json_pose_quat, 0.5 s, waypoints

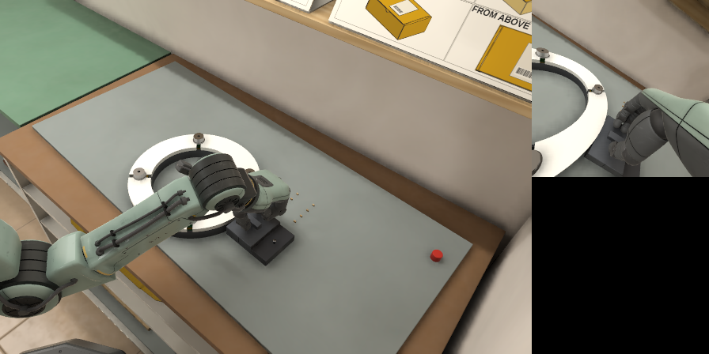R 576 -183 822, 2 7 -100, 100 0 2, 28, tips 19 31 149, 30 78 150, 8 78 150, -14 48 79. Base. Camera 168 -549 1510, 53 45 -72, 68 -73 5
{"arm": {"position": [0.576, -0.183, 0.822], "rotation": [0.019, -0.707, -0.706, -0.031], "gripper": 0.028, "thumb": [0.019, 0.031, 0.149], "index": [0.030, 0.078, 0.150], "middle": [0.008, 0.078, 0.150], "ring": [-0.014, 0.048, 0.079]}, "base": [0.000, 0.000, 0.000]}

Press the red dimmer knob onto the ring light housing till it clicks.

{"arm": {"position": [0.577, -0.183, 0.847], "gripper": 0.021, "thumb": [0.020, 0.034, 0.149], "index": [0.031, 0.078, 0.150], "ring": [-0.013, 0.048, 0.080]}}
